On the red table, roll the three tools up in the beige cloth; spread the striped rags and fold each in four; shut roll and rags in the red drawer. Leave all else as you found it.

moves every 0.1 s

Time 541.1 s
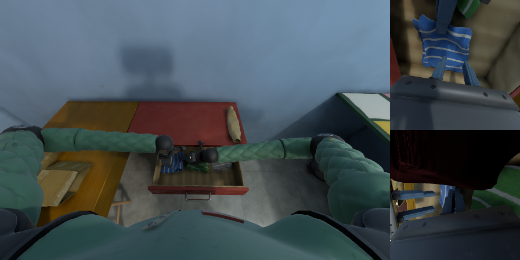C551 R476692345420556520559572535004e638619319 L462686334500600500498500400039e341600319 E500552

L506519499
L505519499
L504519499
L503515499
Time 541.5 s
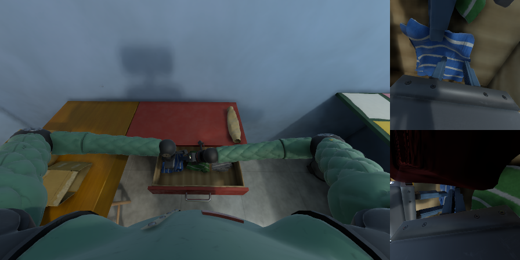C551 R476692345420556520559572535004e638619319 L464695333500600500498500400039e344605320 E500552

L502510500
L501505499
hold
hold
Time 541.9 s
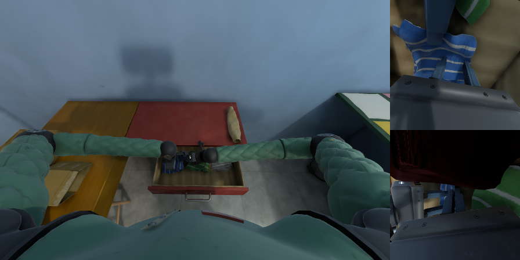C551 R476692345420556520559572535004e638619319 L464698334500600500498500400039e345607320 E500552

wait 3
R501498499500500500513
hold
R500499499
hold
